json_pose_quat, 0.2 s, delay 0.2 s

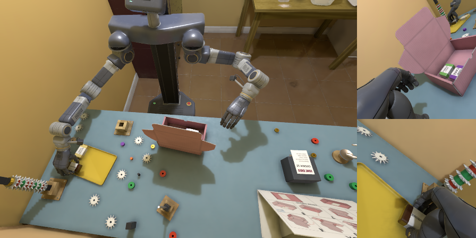R 723 -417 787, 10 -2 -99, 98 -16 10, 39, tips 15 18 124, 21 72 125, 4 73 125, -13 72 121, -27 70 109. L 478 390 913, 25 -19 -95, -75 59 -31, 62, tips 15 -8 124, 21 -85 126, 4 -85 125, -13 -85 122, -28 -88 109. Base. Camera 885 208 1641, -49 -8 -87, -6 100 -6
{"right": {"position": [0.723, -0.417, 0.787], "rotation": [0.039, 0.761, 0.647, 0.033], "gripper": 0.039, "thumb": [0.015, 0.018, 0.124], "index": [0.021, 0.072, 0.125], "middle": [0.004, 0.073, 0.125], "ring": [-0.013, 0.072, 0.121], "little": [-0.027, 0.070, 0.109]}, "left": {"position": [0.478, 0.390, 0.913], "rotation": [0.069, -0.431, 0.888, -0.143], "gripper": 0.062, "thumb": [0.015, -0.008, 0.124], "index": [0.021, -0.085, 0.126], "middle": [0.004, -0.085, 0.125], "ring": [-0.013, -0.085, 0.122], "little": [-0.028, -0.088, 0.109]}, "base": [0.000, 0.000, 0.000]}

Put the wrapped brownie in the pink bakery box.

{"right": {"position": [0.707, -0.407, 0.837], "rotation": [0.040, 0.761, 0.647, 0.034], "gripper": 0.024, "thumb": [0.015, 0.024, 0.124], "index": [0.021, 0.069, 0.125], "middle": [0.004, 0.071, 0.125], "ring": [-0.013, 0.071, 0.121]}, "left": {"little": [-0.028, -0.087, 0.109]}}
